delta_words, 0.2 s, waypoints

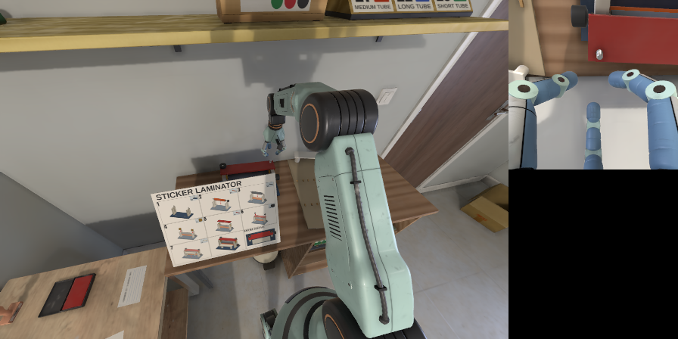R 82 528 630, -2 99 12, -95 -6 31, 41, tips 0 -29 146, 25 14 146, -24 15 146. Base. Camera 715, 0 72 69, 100 0 0

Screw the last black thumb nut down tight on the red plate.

R right 36 near 1 tipaway 1 ccw 19 tipright 3 open 1t500500500i500500500m500500500 B500500500
